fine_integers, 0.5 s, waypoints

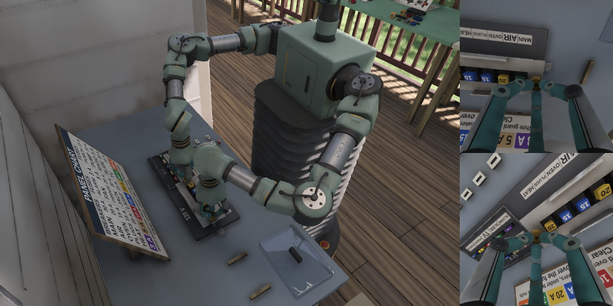R 526 -21 92, 0 0 -100, 89 45 0, 13, tips 0 -14 147, 13 8 147, -13 7 147. L 512 168 93, 0 0 -100, -64 76 0, 12, tips 0 14 147, 12 -7 146, -12 -7 146. Base. Camera 726 704 901, -33 -64 -69, -89 46 -1
52551,-2074,9239,-16478,-26711,52,1325,0,-1414,14659,1295,757,14653,-1287,718,14664,51175,16784,9281,10780,-29495,-4,1219,0,1445,14678,1191,-692,14620,-1234,-674,14612,0,0,0

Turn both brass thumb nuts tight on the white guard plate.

52477,-2076,8703,-27059,-15905,7,1307,0,-1409,14663,1280,760,14656,-1272,721,14667,51086,16849,8715,-4322,-31119,60,1260,0,1441,14682,1228,-700,14635,-1262,-779,14690,4,7,2
